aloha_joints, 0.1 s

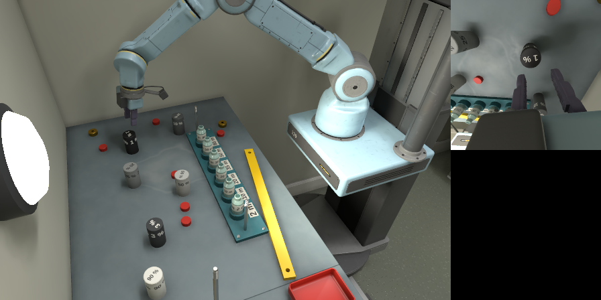R joints 25 51 11 78 -17 51 -44, 674 -194 119, 17 5 -98, 26 -97 0, 38. Torso joints 502. Camera 710 698 736, -27 -71 -65, -94 35 0
[0.442, 0.895, 0.191, 1.356, -0.305, 0.883, -0.776, 0.52, 0.502]

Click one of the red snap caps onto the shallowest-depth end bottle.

[0.448, 1.030, 0.223, 1.120, -0.330, 0.962, -0.882, 0.52, 0.502]
